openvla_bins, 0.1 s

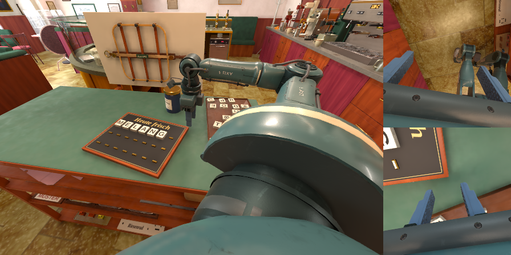R -2 -33 584, 0 77 64, 28 -62 74, 46. L -430 306 -19, 0 77 64, 57 -53 63, 110. Base. Head -55 40. Camera 412, 0 -77 -64

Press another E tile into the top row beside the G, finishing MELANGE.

147 123 134 128 125 126 107 128 128 128 128 128 128 255 128 128 128 128 128
